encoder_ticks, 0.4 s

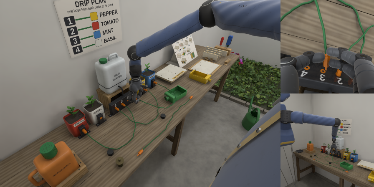R joints 85 31 -116 82 -61 0 33, 832 -229 847, 0 0 -100, -32 95 0, 5, tips 0 -17 159, 15 7 161, -15 14 160. Torso joints 867. Base. Camera 165 292 1566, 61 -51 -61, -65 -76 -2
3018,2401,728,2977,1353,2045,2422,5,0,-17,159,15,7,161,-15,14,160,867,0,0,2048

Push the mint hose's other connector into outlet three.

2976,2355,746,2872,1360,2056,2523,0,0,5,144,15,-12,148,-15,-5,149,866,0,0,2048
